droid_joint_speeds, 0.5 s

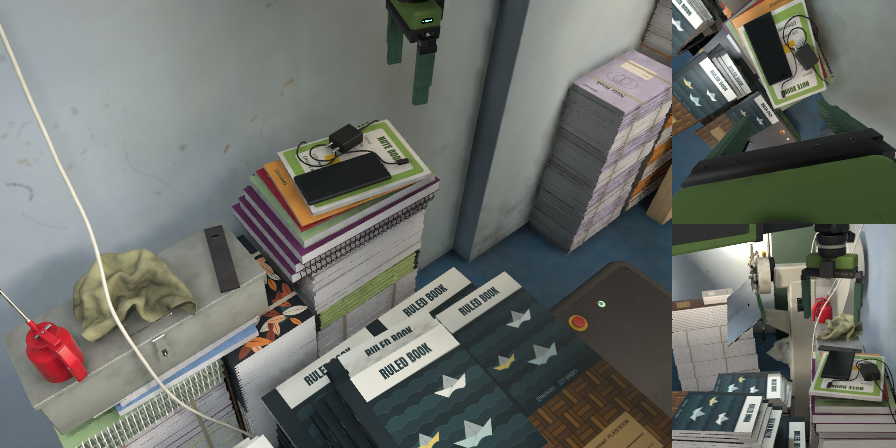R joints -46 118 0 -90 -23, 498 456 1047, 0 0 -100, 93 -36 0, 110. Torso joints 803. Camera -118 1062 1629, 54 -40 -74, -61 -79 -2

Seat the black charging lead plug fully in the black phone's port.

[0.00, 0.000, 0.00, 0.00, 0.00, 0.00, -0.100]
